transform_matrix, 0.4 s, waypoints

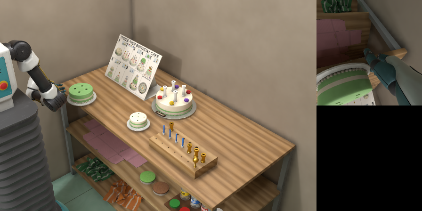R 228 -520 67, -40 -90 -17, 64 -14 -76, 0, tips 64 95 80, 23 81 105, 5 84 111, -13 79 106, -31 68 92. Base. Camera -1752 502 1443, 61 -55 -57, -67 -74 0
matrix: -0.657 0.637 -0.403 0.228 0.413 -0.143 -0.900 -0.520 -0.630 -0.758 -0.169 0.067; gripper: 0.000; thumb: 0.064 0.095 0.080; index: 0.023 0.081 0.105; middle: 0.005 0.084 0.111; ring: -0.013 0.079 0.106; little: -0.031 0.068 0.092
base: 0.000 0.000 0.000

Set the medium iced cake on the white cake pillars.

matrix: -0.939 0.276 -0.204 0.201 0.194 -0.065 -0.979 -0.492 -0.283 -0.959 0.008 0.057; thumb: 0.065 0.096 0.079; index: 0.023 0.080 0.104; ring: -0.013 0.078 0.106
